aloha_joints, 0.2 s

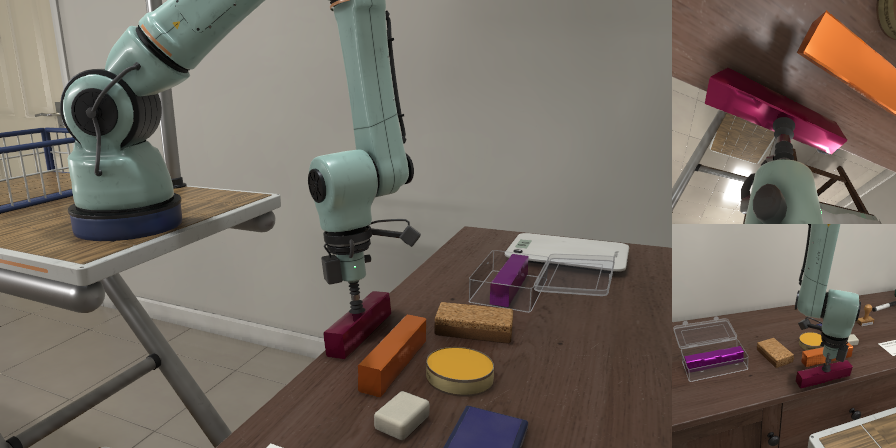R joints -25 46 -7 126 54 4 104, 638 15 38, 11 0 -99, 67 -74 7, 0. Camera 996 -682 395, -47 84 -27, 88 48 -3
[-0.430, 0.811, -0.123, 2.197, 0.940, 0.063, 1.811, 0.00]

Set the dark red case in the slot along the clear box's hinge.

[-0.425, 0.817, -0.117, 2.194, 0.942, 0.060, 1.808, 0.00]
